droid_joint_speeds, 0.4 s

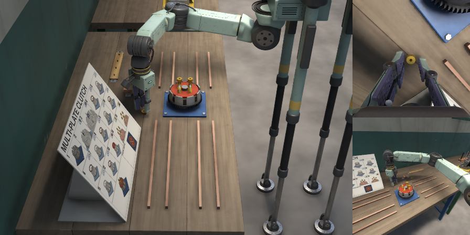R joints 12 97 -82 89 -83 98 32, 694 297 37, 0 0 -100, -71 70 0, 27. Torso joints 583. Base. Camera 535 1714 1052, 2 -80 -60, -100 -2 -1

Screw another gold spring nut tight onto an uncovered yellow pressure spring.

[0.00, -0.01, -0.02, 0.01, -0.01, -0.02, 0.00, 0.77, 0.000, 0.000, 0.000, 0.000]
